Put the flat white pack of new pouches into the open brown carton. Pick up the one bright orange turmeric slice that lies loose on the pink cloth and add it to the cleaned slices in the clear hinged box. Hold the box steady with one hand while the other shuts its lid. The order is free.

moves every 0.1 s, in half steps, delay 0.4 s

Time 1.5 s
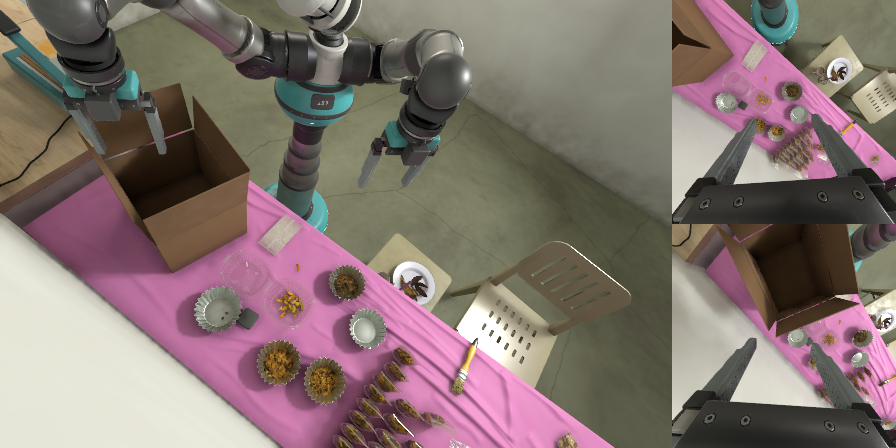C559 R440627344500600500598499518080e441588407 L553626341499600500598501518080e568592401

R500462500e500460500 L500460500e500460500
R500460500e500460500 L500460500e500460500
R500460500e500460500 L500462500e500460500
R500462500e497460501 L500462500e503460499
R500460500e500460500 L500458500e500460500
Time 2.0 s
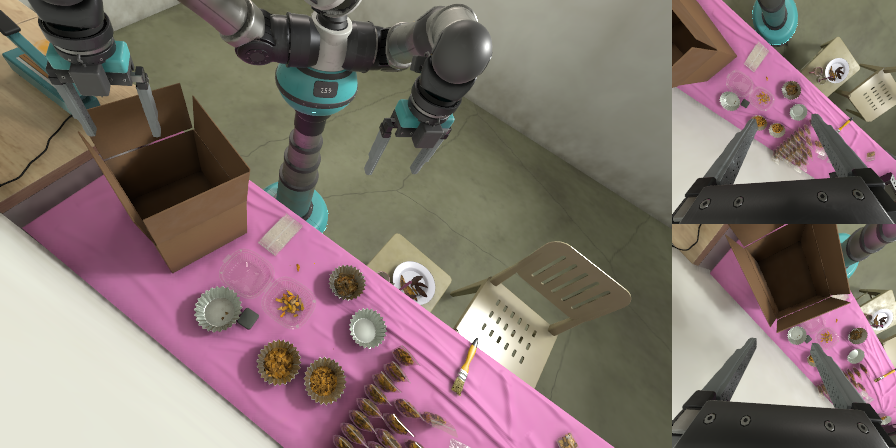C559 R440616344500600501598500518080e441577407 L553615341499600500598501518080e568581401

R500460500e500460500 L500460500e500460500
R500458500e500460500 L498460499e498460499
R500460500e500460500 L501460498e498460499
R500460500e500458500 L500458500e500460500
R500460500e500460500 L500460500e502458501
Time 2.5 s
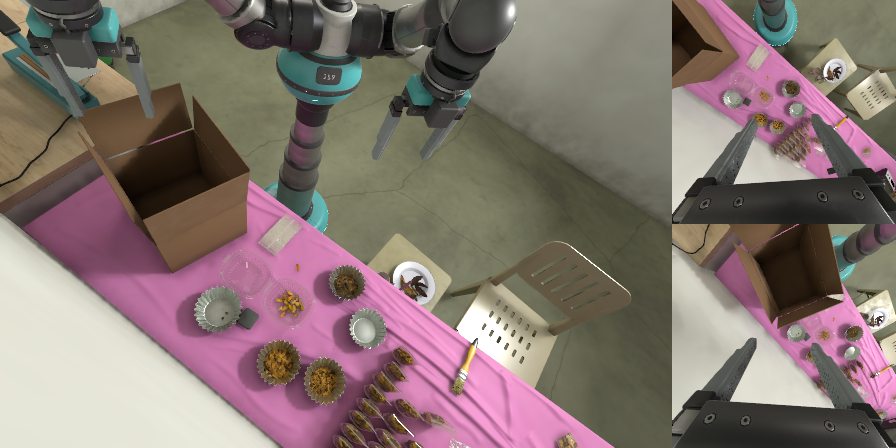C559 R440605344500600500598500518080e441566407 L553604341499600500598501518080e568570401

R500458500e500460500 L500460500e500458500
R500460500e500460500 L500460500e500458500
R500462500e500460500 L500460500e502458501
R500462500e500460500 L500460500e502460501
R500462500e499460502 L500462500e503460499
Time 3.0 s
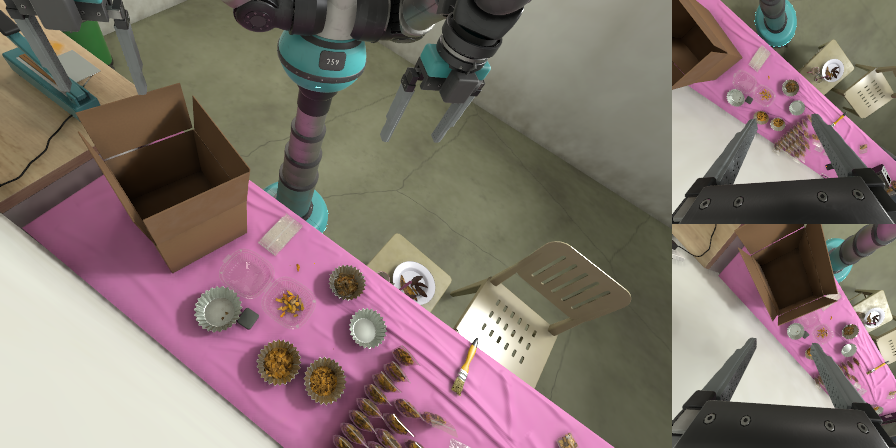C559 R440594344500600500598500518080e441555407 L553593341499600500598501518080e568559401

R500466500e496460502 L500468500e508456503
R500476500e493466503 L500476500e511458505
R500486500e496480502 L500484500e507474504
hold
hold
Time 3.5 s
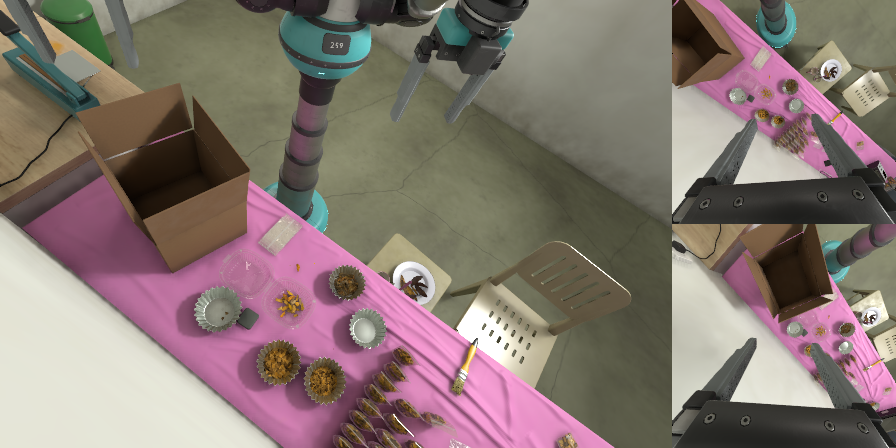C559 R440584344500600500598500518080e441545408 L553582341499600500598501518080e569548401

hold
hold
hold
R495502504501502498500
R489510514502508497500
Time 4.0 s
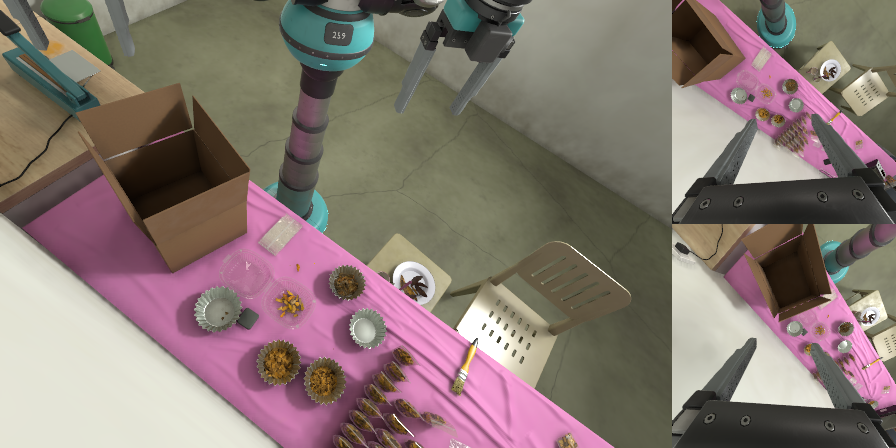C559 R440582344500600500598500518080e440542408 L553580341499600500598501518080e570545402

R479520529503514495500 L500500500
R473530542505520492500
R472542551508524488500
R479558558510528485500
R493570562514526483500
R509578563516524479500
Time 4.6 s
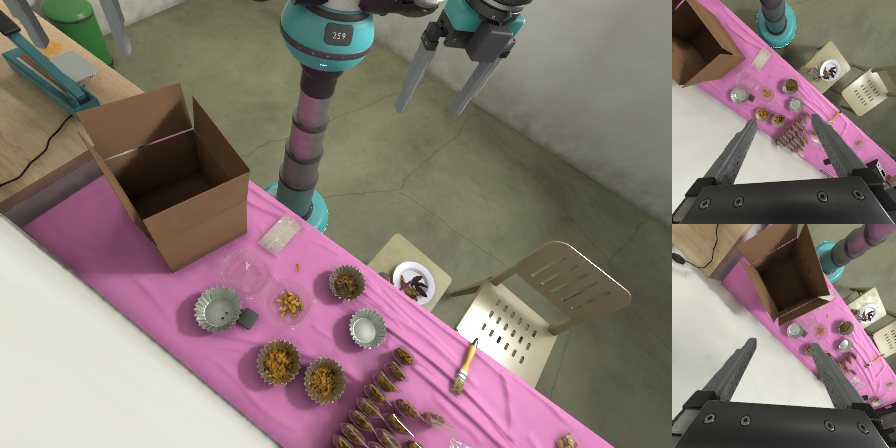C559 R436586349504600503599495509080e434544413 L553580341499600500598501518080e570545402

R531582563517520478500e443574537
R552584560519514479500e448586526
R570578555517508480500e459588516
R584570550516502482500e469588504
R593556548515496484500e479584491
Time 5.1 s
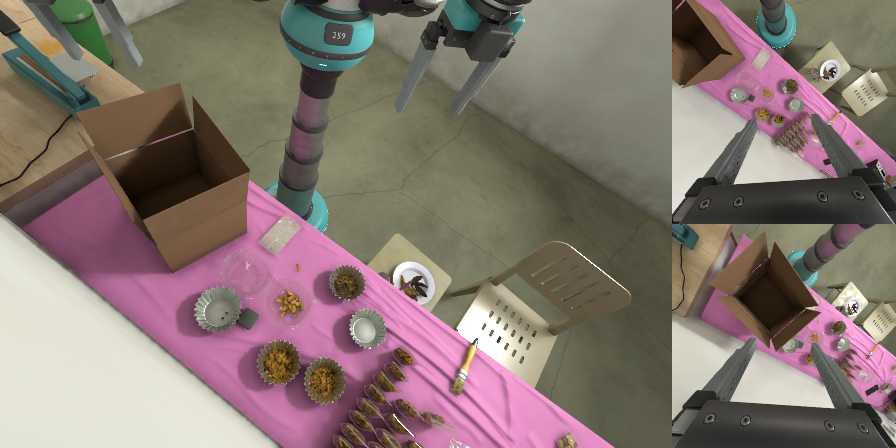C559 R437605366523597512596479484080e418559425 L553580341499600500598501518080e570545402

R592544545511492486500e489578481
R585534541508492491500e494568480
R574524536504490493500e499554476
R560514529503490495500e501544479
R542508523502492497500
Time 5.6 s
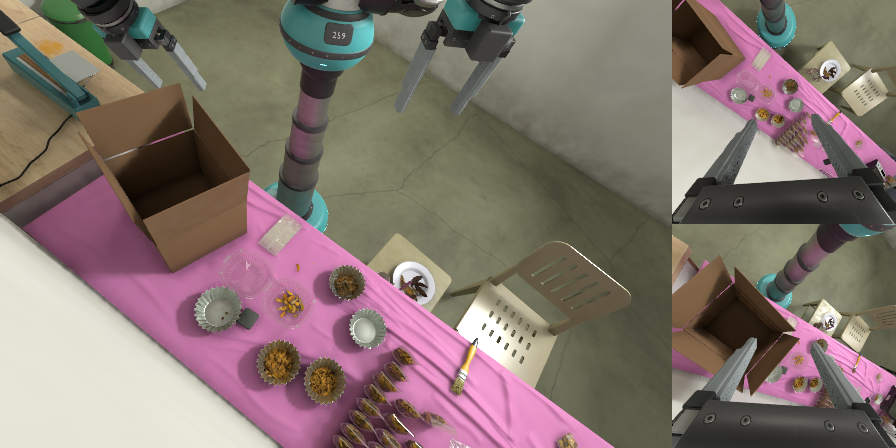C559 R459622379538589525592467480080e411582425 L553580341499600500598501518080e570545402

R523504512
R508502505
hold
hold
hold
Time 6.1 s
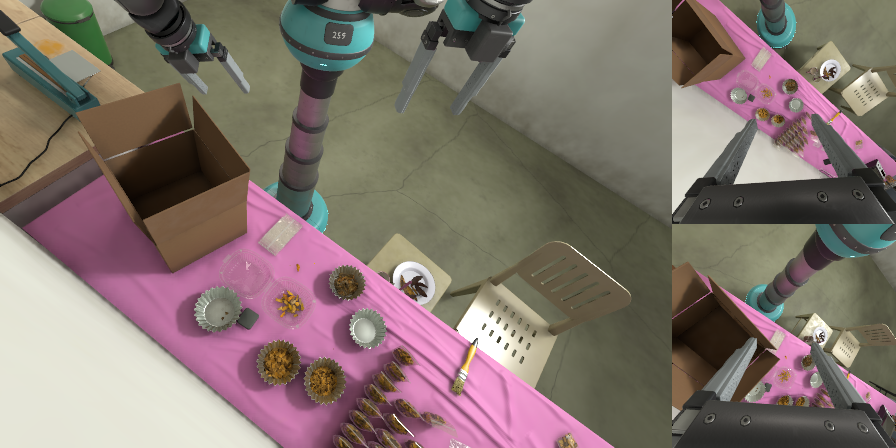C559 R474626387538587530592464486080e411593420 L553580341499600500598501518080e570545402

R515508491496504502500e506524480
R534518481490508508500e518554457
R557528470484512514500e536574430
R574534460479516517500e546564418
R584538455477518521500e555538412
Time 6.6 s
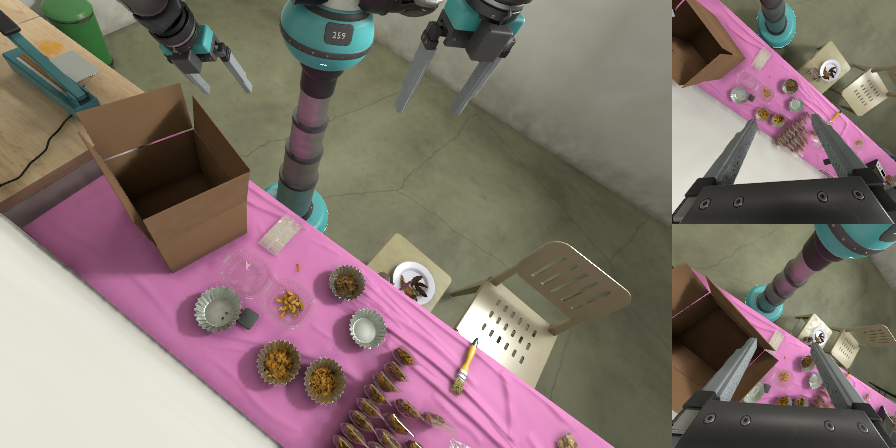C559 R475627386538588529592464485080e411594419 L553580341499600500598501518080e570545402

R587540454474520521500e565522411
R589542455473520520500e573512414
R587546458474520519500e576498420
R579556463475520520500e577492429
R570568469475520520500e577500440
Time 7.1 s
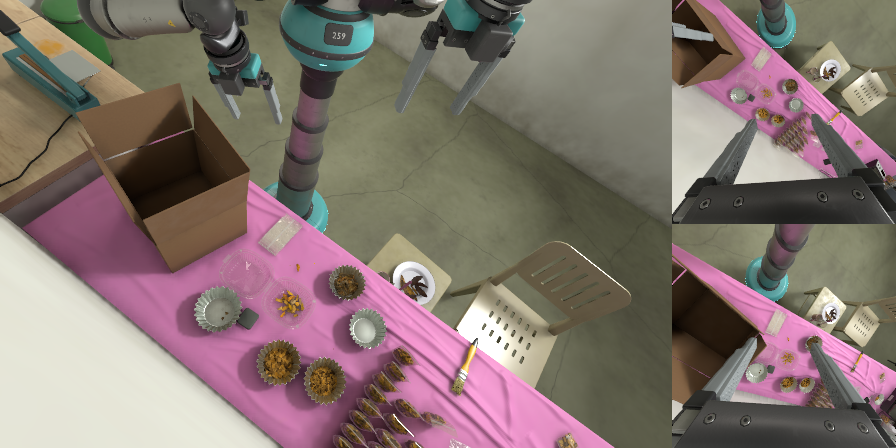C559 R494636376525597508595477478080e424608398 L553580341499600500598501518080e570545402

R559584479476520518500e573514454
R545596489479518517500
R526602500483514515500
R512606510485512512500
R504608517487510508500
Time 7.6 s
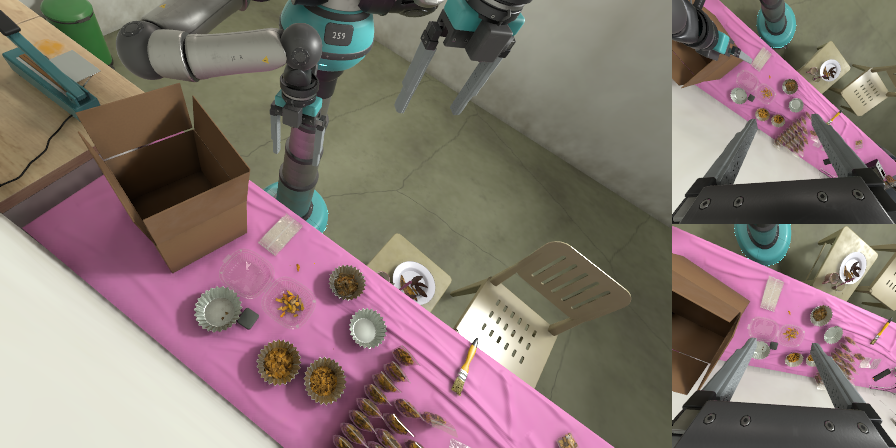C559 R514653367505598482593489465080e445609379 L553580341499600500598501518080e570545402

R500608519488508507500
R499606521490508508500e523554520
R497606519489508510500e527550520
R497608519489508510500e530554524
R498606522489508510500e532554528
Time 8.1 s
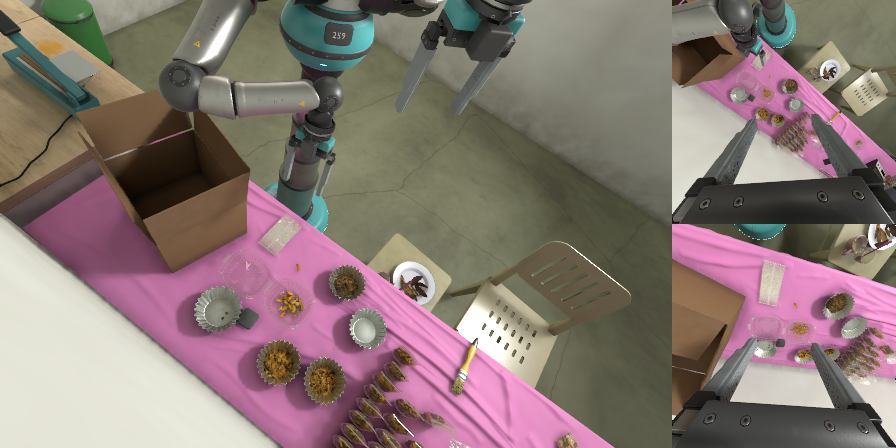C559 R518681370491595469590494456080e456625380 L553580341499600500598501518080e570545402

R498606522490508508500e534556532
R499604521490508508500e535558542
R499604521489508510500e538556544
R498606522489508510500e546552544
R499600521490506508500e547544545
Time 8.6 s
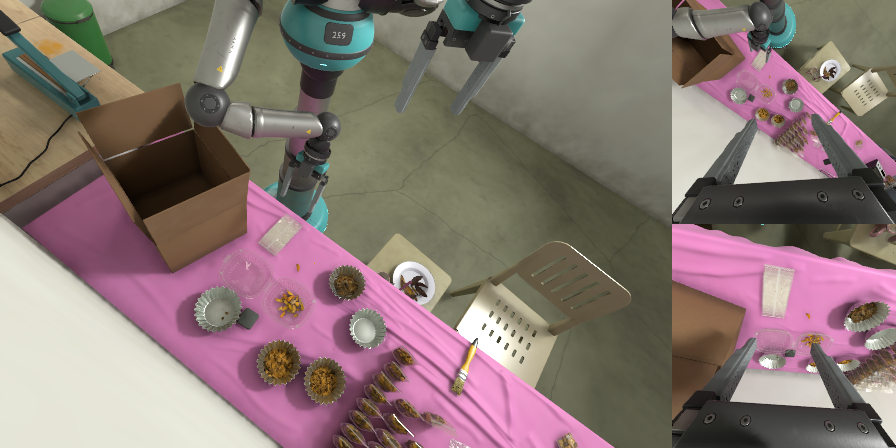C559 R517710376480590461587498450080e465639387 L553580341499600500598501518080e570545402

R498592518491506506500e547538545
R497572515492506505500
R498546511495504504500
R500524504
hold
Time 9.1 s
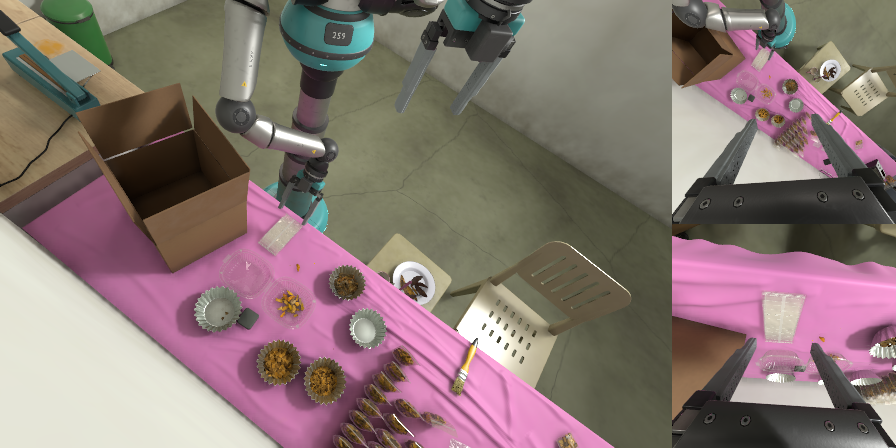C559 R517738381469584455583500444080e478653399 L553580341499600500598501518080e570545402

hold
hold
R498512499
R498524499
R498532499
R499532497
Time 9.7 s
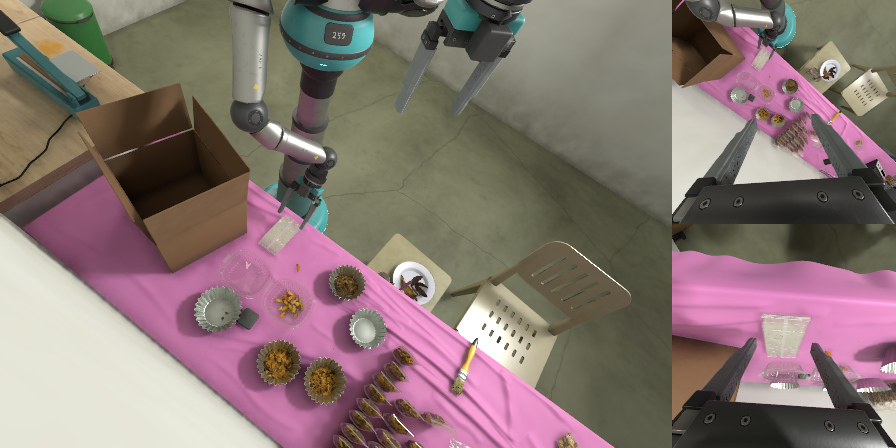C559 R517744383467582453582500443080e482655403 L553580341499600500598501518080e570545402

R501530498
R501524498
R500514500
hold
R498506499499500497494
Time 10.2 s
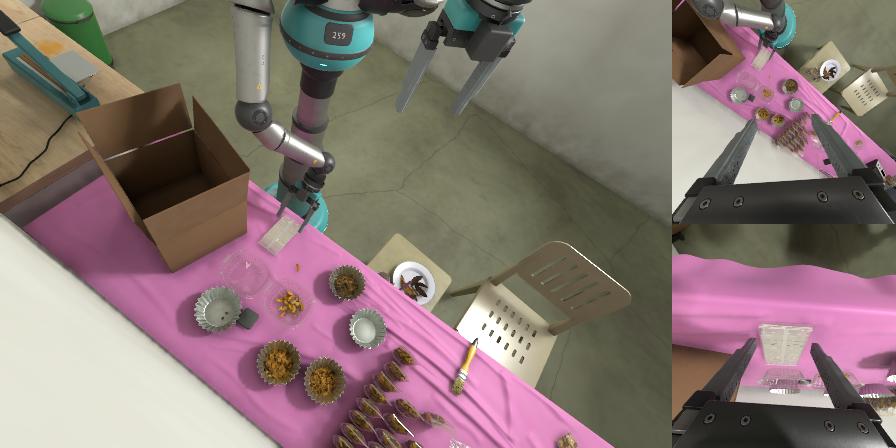C559 R516752382467582453582500443080e486657407 L553580341499600500598501518080e570545402

hold
R501506498499500497494
hold
R504506498498498496494
hold
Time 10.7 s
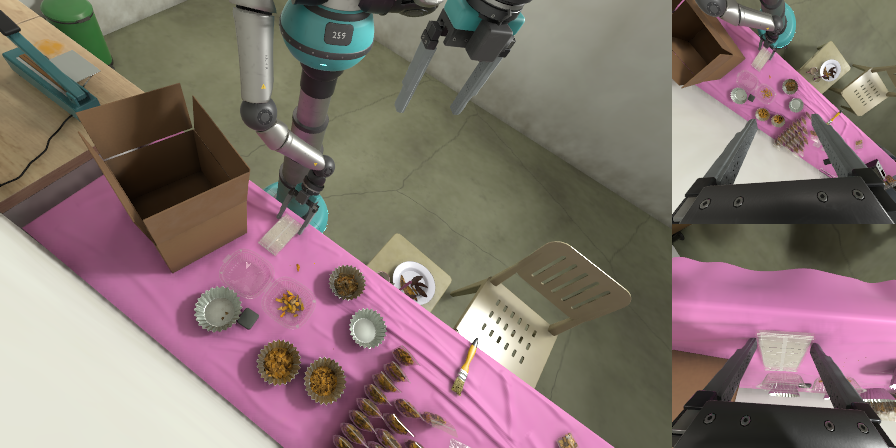C559 R516753382466582453582501442074e487657408 L553580341499600500598501518080e570545402

R504504498500500496494
R504504498500500496500
R507504497498498496494
R506504499498498496500
R500502500499500497494
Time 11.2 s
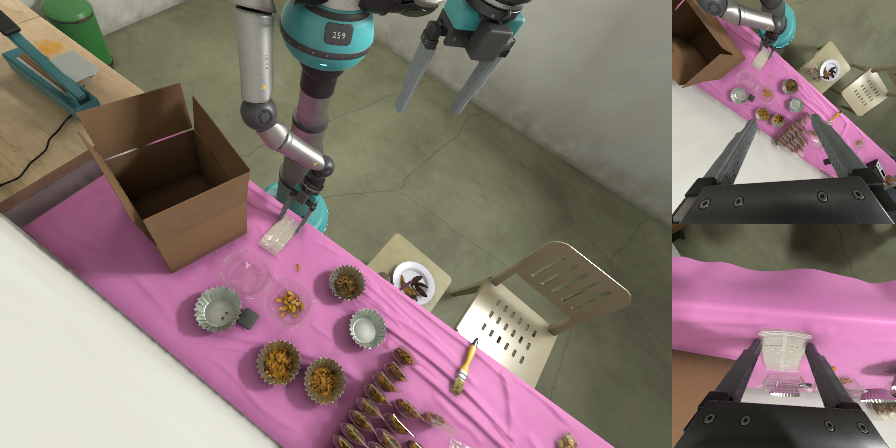C559 R516753382466581453582502443060e487658408 L553580341499600500598501518080e570545402

hold
R500500500500500500494
hold
R499500502500500500494
hold
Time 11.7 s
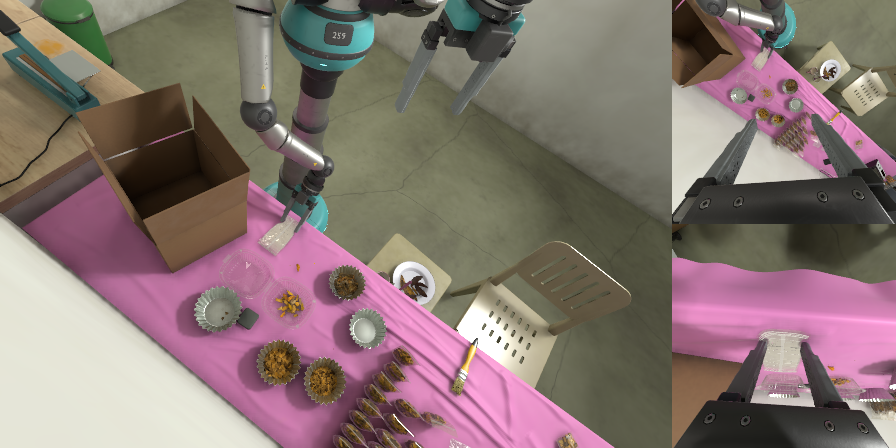C559 R516753382467582453582500443047e487658408 L553580341499600500598501518080e570545402

R497502501502500501494
R500502500
R500502500500500500494
hold
R497502501500500500494
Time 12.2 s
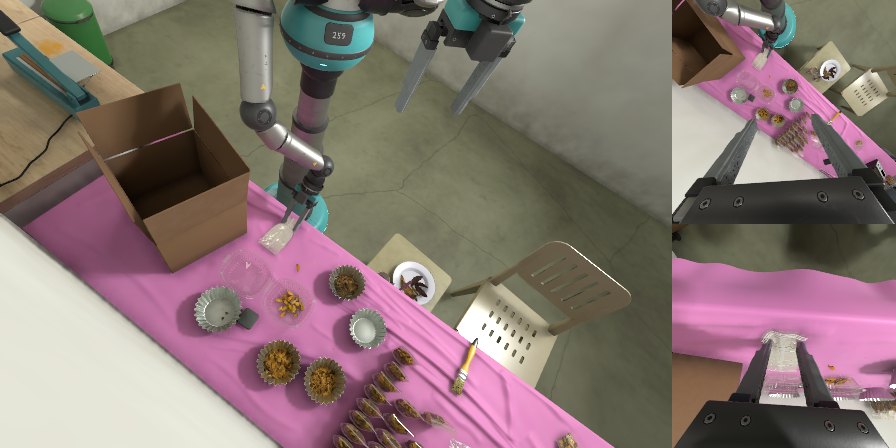C559 R516753382468582453582500443032e486658408 L553580341499600500598501518080e570545402

hold
R497502501502500501494
hold
R497502501502502501495
hold
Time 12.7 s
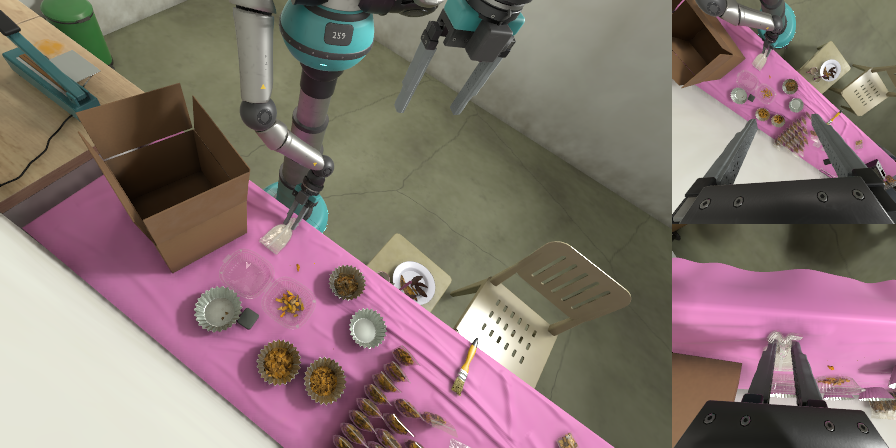C559 R516753382468582452582499443019e487658408 L553580341499600500598501518080e570545402

R499502502500500500497
hold
R499502502500500500497
hold
hold
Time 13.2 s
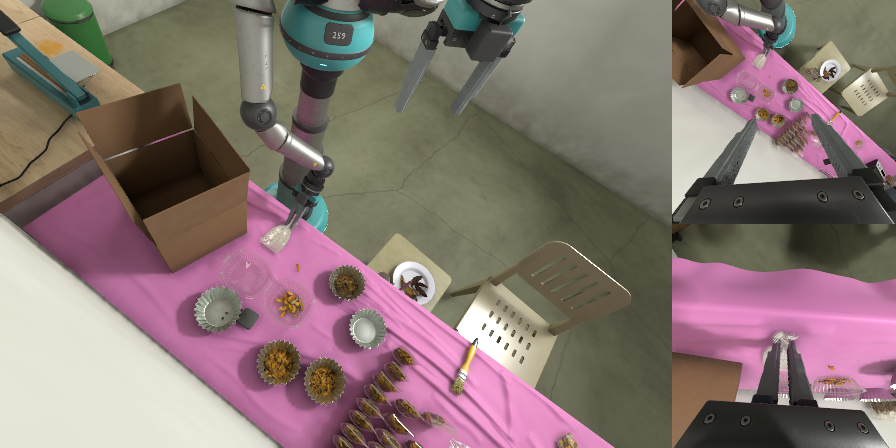C559 R516753382467582453582500443005e487658408 L553580341499600500598501518080e570545402

hold
R500494500
R500480500502500501504e488490482
R499462497500500500500e480486473
R499450497
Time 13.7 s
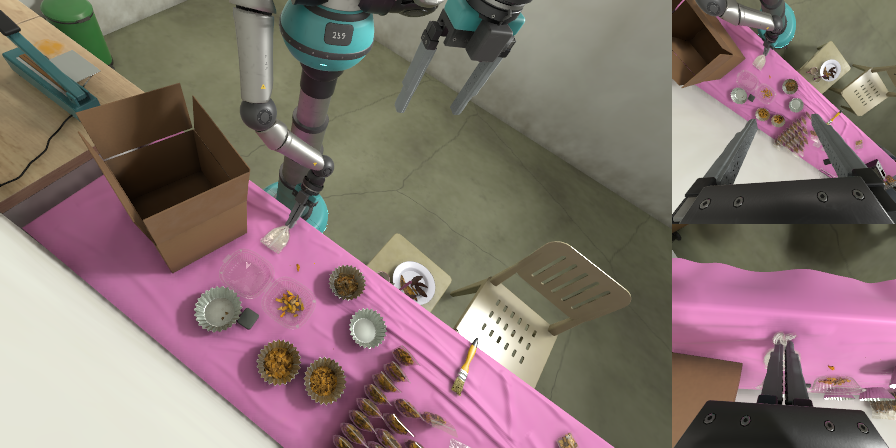C559 R516753382467582453582500443002e487658408 L553580341499600500598501518080e570545402

R500450500
R500458500
R500474500
R499488497
hold
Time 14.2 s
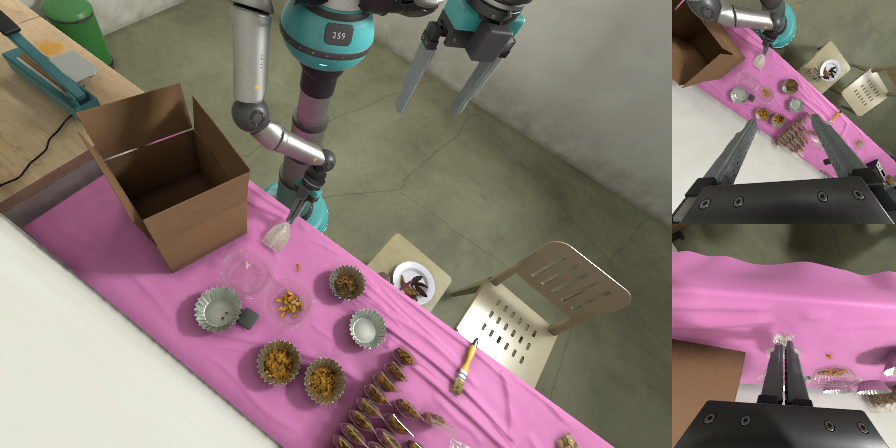C559 R516743382468582453582500443002e481655403 L553580341499600500598501518080e570545402

hold
hold
R502500501
hold
hold
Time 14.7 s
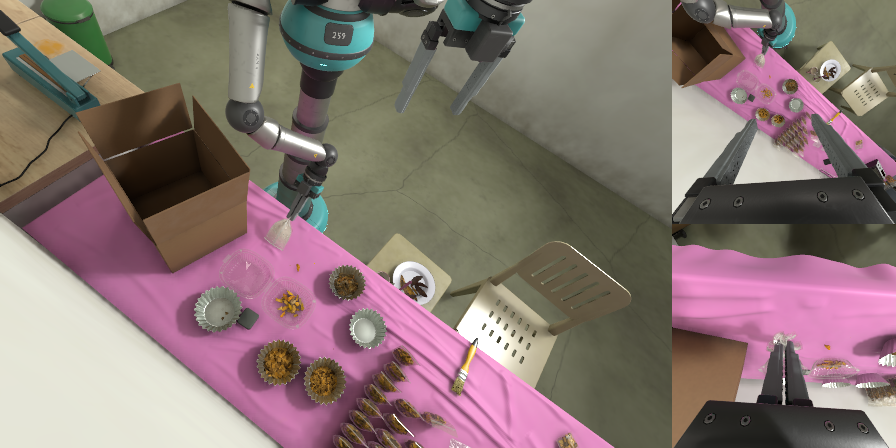C559 R516740382467582453582500443003e479654401 L553580341499600500598501518080e570545402

hold
hold
hold
hold
hold
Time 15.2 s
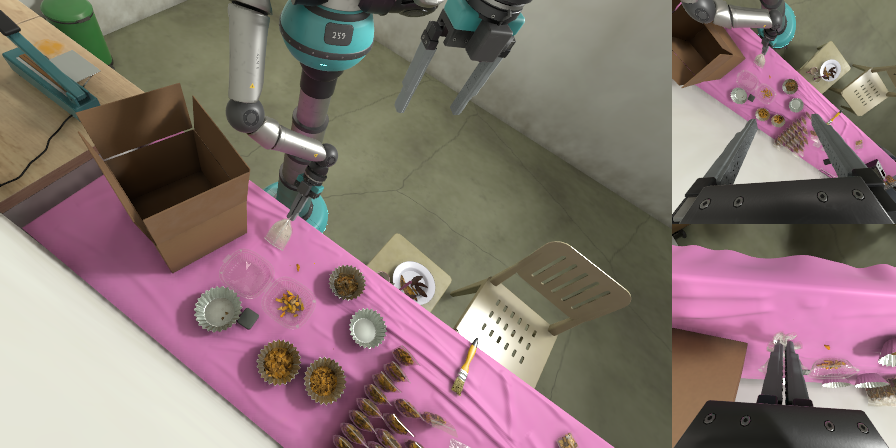C559 R516740382467582453582500443003e480654402 L553580341499600500598501518080e570545402

hold
hold
hold
hold
hold
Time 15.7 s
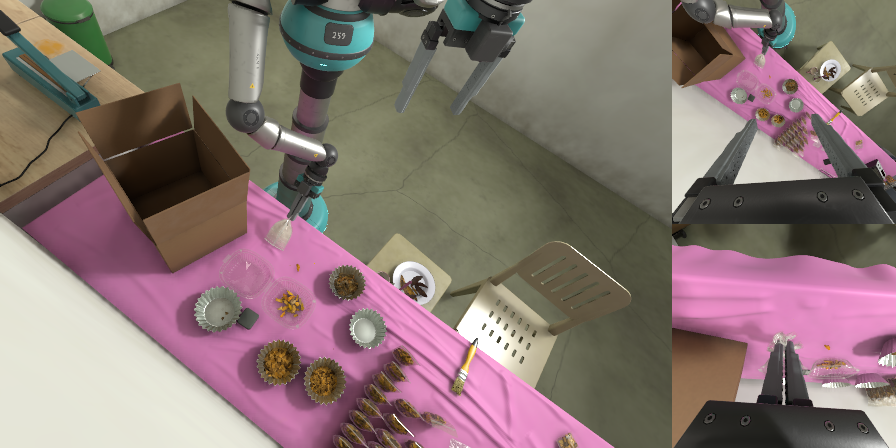C559 R516740382467582453582500443003e480654402 L553580341499600500598501518080e570545402

hold
hold
hold
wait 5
R498480496501500498500
R495458490504500498500
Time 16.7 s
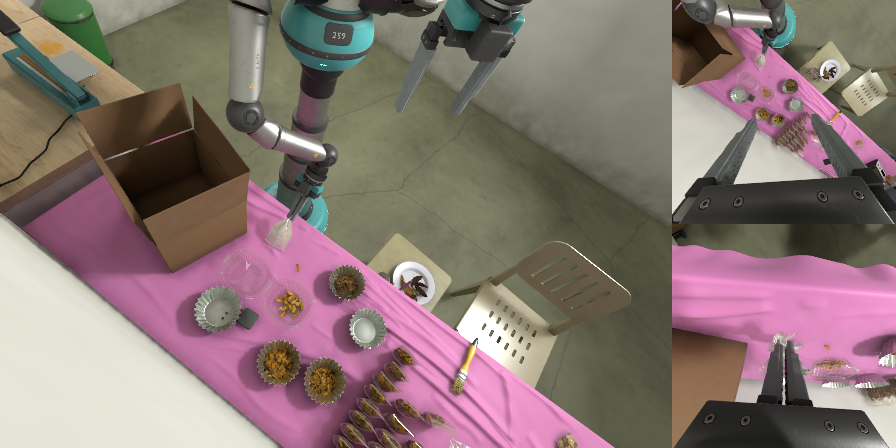C559 R516740382467582453582500443003e480654402 L553580341499600500598501518080e570545402

R492434483508498495500e460468462
R488414478509498494500e451458454
R487402475510498495500e447454456
R487396475510498495500e451452461
R489394474510498495500e454448465
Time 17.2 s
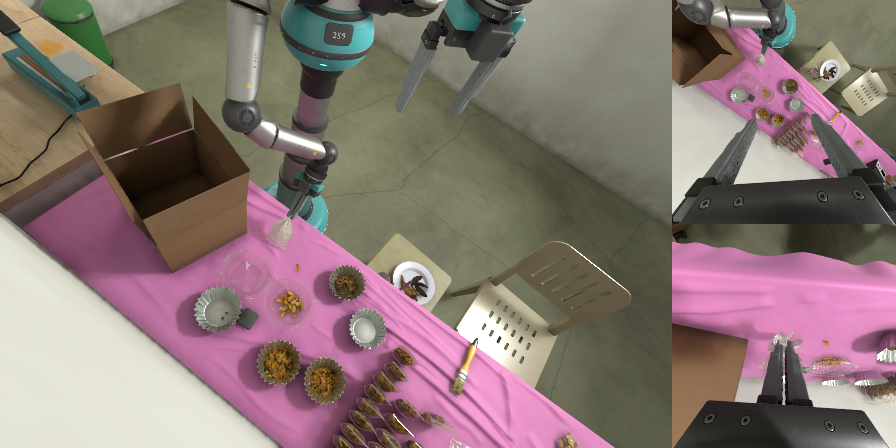C559 R515732380470584455582500443003e474651397 L553580341499600500598501518080e570545402

R486394474510498495500e456448469
R486396474510498495500e462446471
R487394475509498494500
R487394475509498494500
R487394475512498493500e469432475
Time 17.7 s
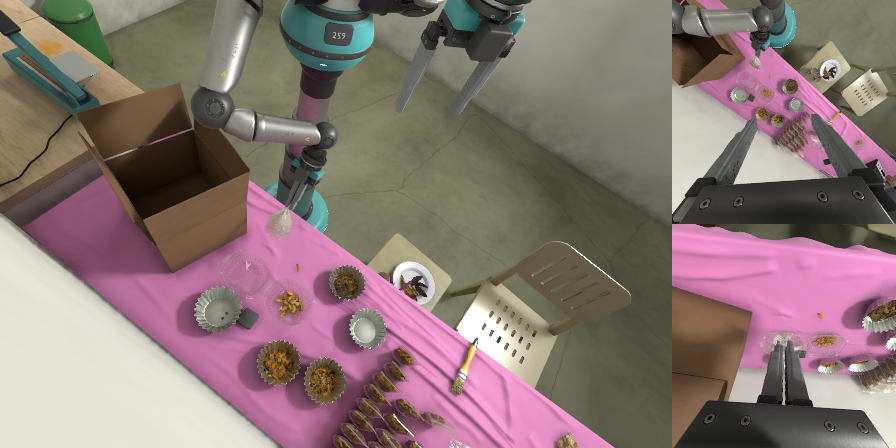C559 R512707374475589463584500445003e461637387 L553580341499600500598501518080e570545402

R487398475512496493500e473408468
R489396474510496495500e473394468
R487396475510498495500e473400480
R486396477512500493500e471414493
R478396479512500493500e466418504
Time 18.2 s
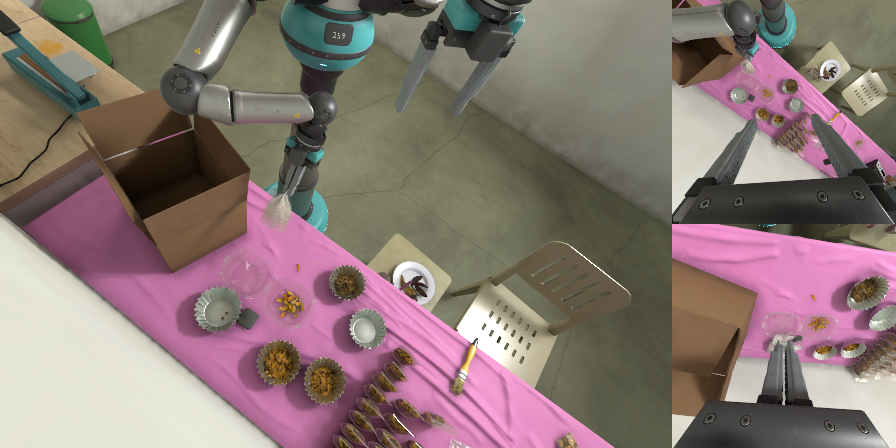C559 R509678367482594471585500447003e451619380 L553580341499600500598501518080e570545402

R466402483510502495500e462430514
R444412490509510494500
R425430499508516495500
R405452510507522497500
R396472516503526499500
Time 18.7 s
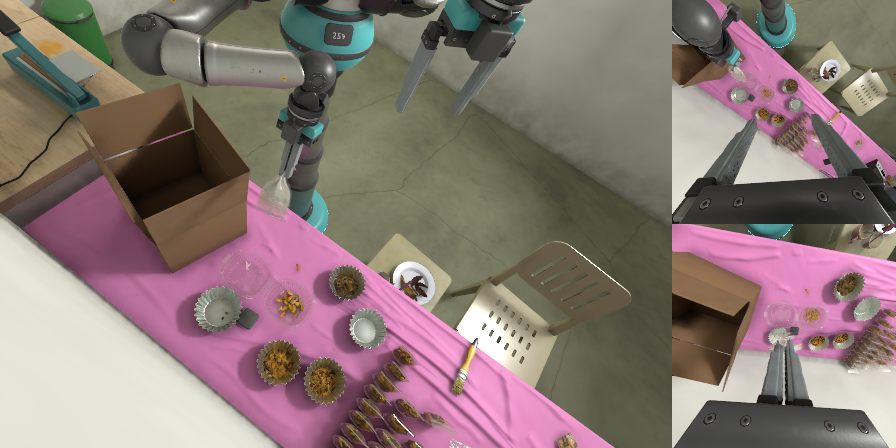C559 R504650361488597480586500448003e443595379 L553580341499600500598501518080e570546401

R390488522502530501500
R389498524502530501500
R391504525500530500500
R393508526500528500500
R397526524503528499500
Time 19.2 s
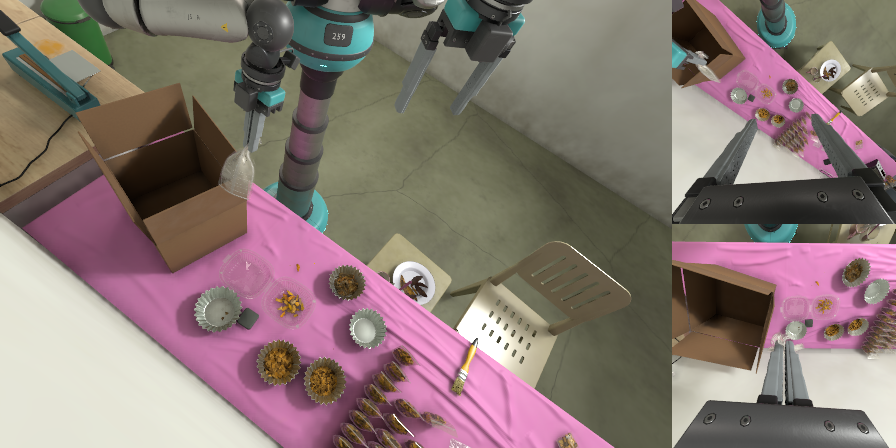C559 R478636363489599487572500431003e424591395 L553580341499600500598501518080e569546401

R409548519504524498500
R437576512503516495500
R464596508505510492500
R486608503507504490500
R496610500505500489500 Le503494502
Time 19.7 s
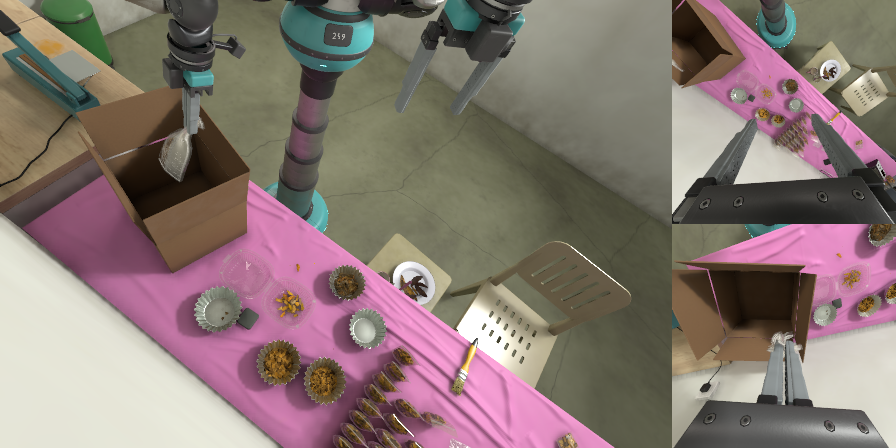C559 R453640369487599492554500416003e411592421 L553580341499600500598501518080e570546401

R501612498505500489500
R503608499504500491500
R503612499503500492500
R501610498502500494500
R501610498
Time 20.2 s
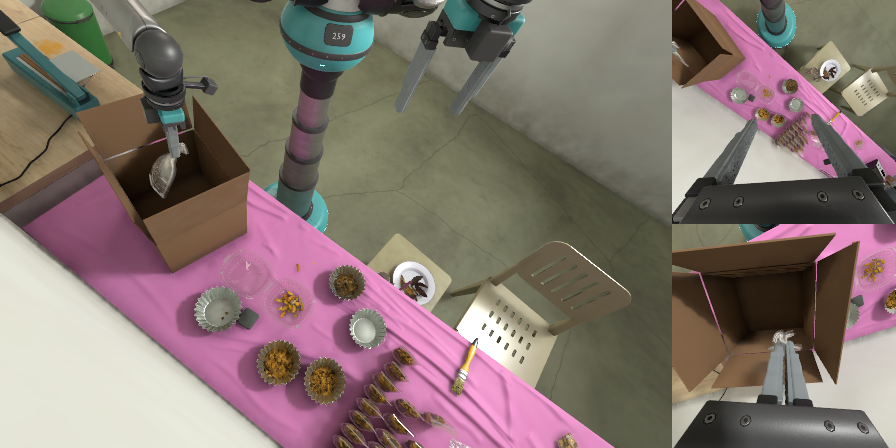C559 R446667370495600498549500413003e410593425 L553580341499600500598501518080e570545402

R501608498
R501608498
R500608500e527542455
R500606500e531546456
R501594498
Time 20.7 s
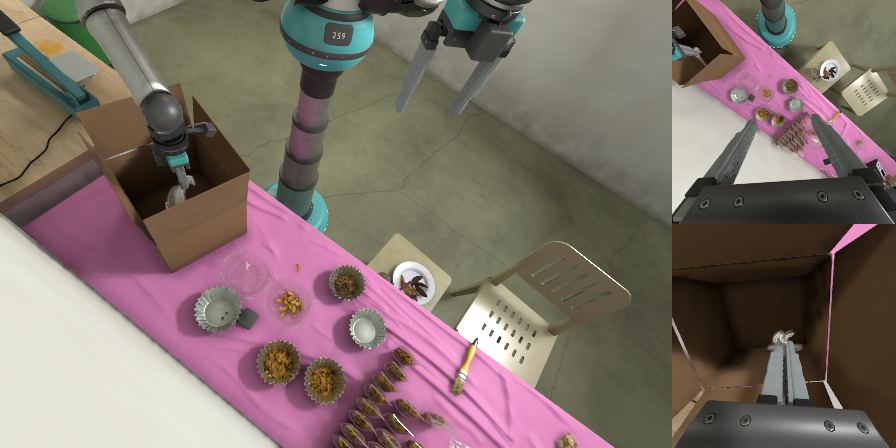C559 R446697370501600500548500412003e413602415 L553580341499600500598501518080e570545402

R502574501
R500548500500500500537
R500524500
hold
hold
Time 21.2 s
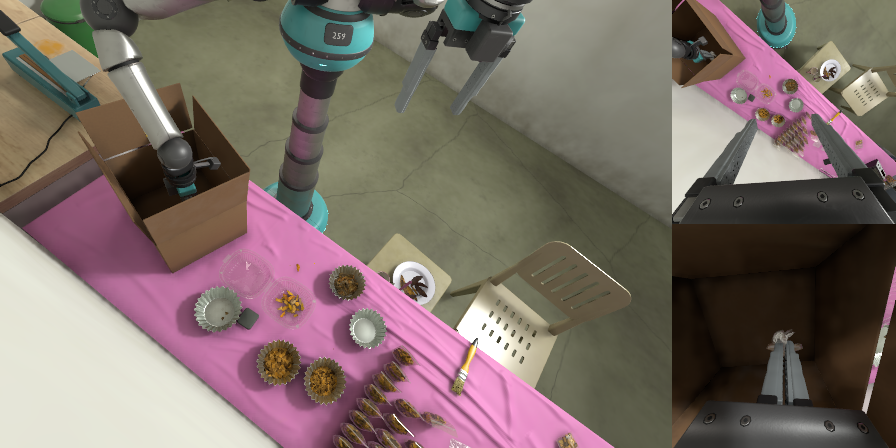C559 R446725370500600500548500413003e421614405 L553580341499600500598501518080e570545402

hold
hold
hold
hold
hold
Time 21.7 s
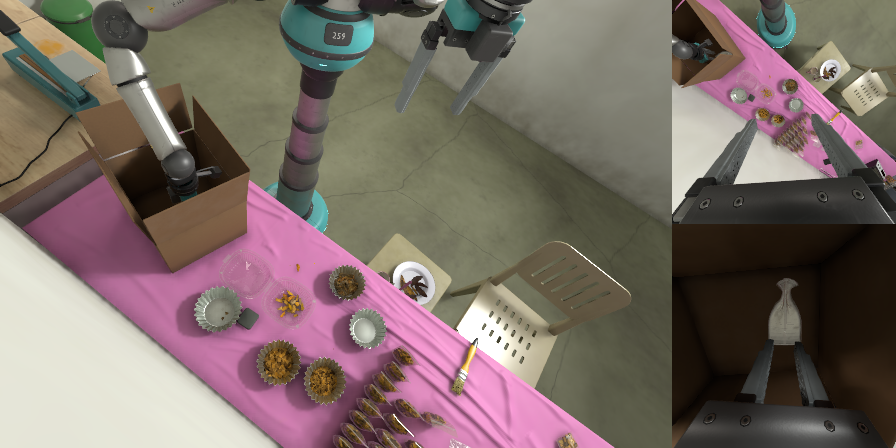C559 R446729370500600500548500412040e422616404 L553580341499600500598501518080e570545402

hold
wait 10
R500482500
R500460500
R498432499
R500412500
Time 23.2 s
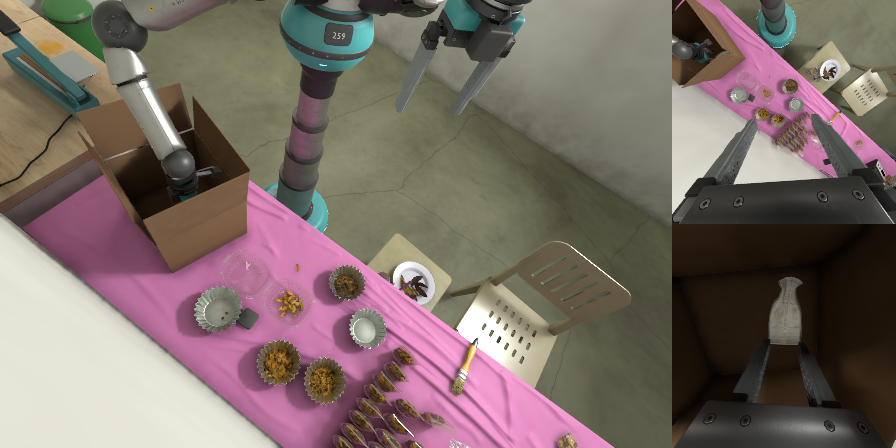C559 R446729370500600500548500412040e422616404 L553580341499600500598501518080e570545402

R500402500
R501396498499498502500
R505396496498494503500
R510396492496488507500 L500504500
R518396488492482512500 L498518499498500499500
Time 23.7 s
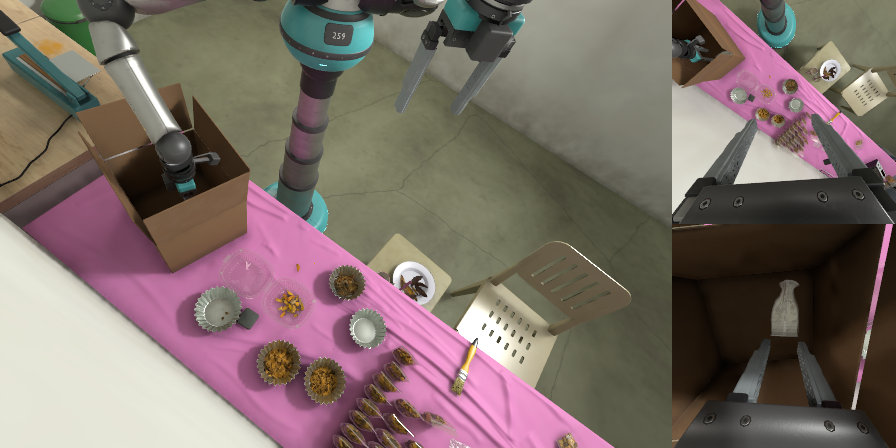C559 R446710370500600500548500412040e416606411 L553580341499600500598501518080e570545402

R524396482490478515500 L496538500496500500492e540490512
R526398479489476514500 L490566501493502500500e563496510
R532402480490476512495 L486586500491504499487e568510501
R548412486495482508500 L483598501489504498500
R566424490501488503494 L480604501488504500494
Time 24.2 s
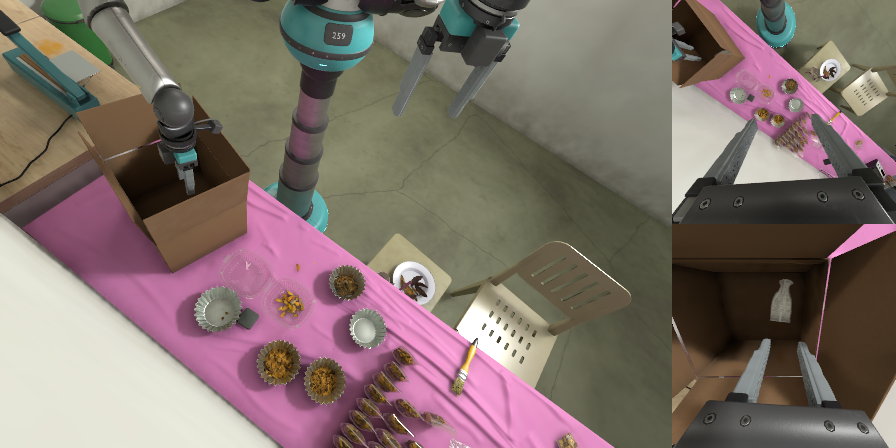C559 R450682367493600493559499419040e412597418 L552584341500600499598500518079e574544403

R587448499507498493494 L480608501488504500500
R602470509513506484494e534502434 L483606501488504500494e513512494
R610488514517512478494e538504434 L483606501489502498500
R612502518520514477494e539506437 L480606501489502498493
R610516521517514478494e541516443 L480606501488504500500
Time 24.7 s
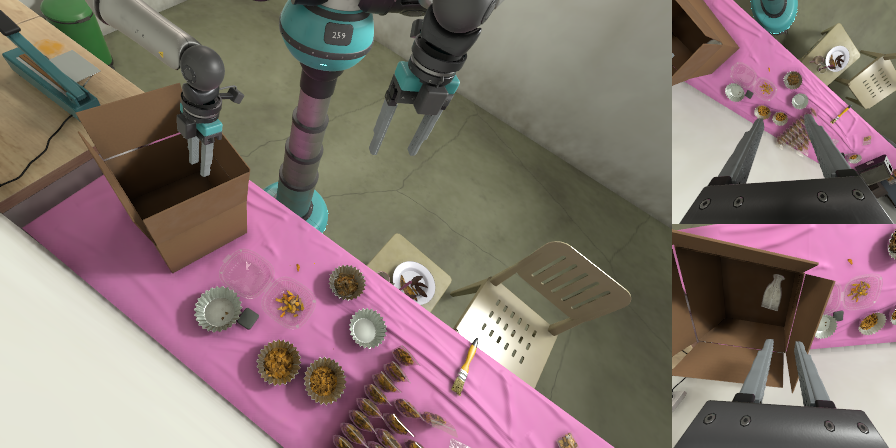C559 R465661364490599489570499428029e415596410 L548610341501599489599501515060e587547402

R602526523510508480494 L483606501488504500494e501538472
R581548529498496492494 L483604501487504499500e503552466
R555566529486486503495 L480604501488504500494e498560466
R526574526479478510500 L478604500488504500500e497570465
R500570522473474516497 L479602499488502500494e497580465
